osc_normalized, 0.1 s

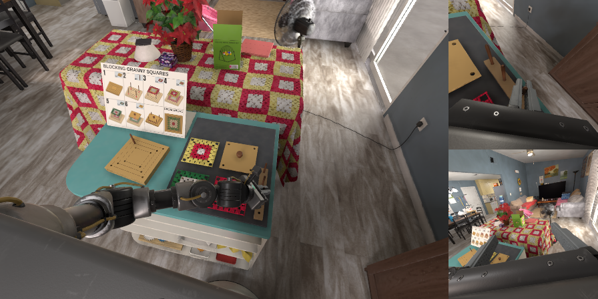R 466 -424 1402, 86 50 -7, 51 -86 6, 110. L 513 -28 879, 54 -54 -64, -70 -71 0, 7. Base. Camera 123 20 1584, 59 17 -79, 27 -96 0

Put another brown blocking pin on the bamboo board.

[0.000, 0.000, 0.000, 0.000, 0.000, 0.000, -1.00, 0.008, 0.031, 0.076, 0.002, 0.000, 0.038, 1.00, 0.000, 0.000, 0.000]
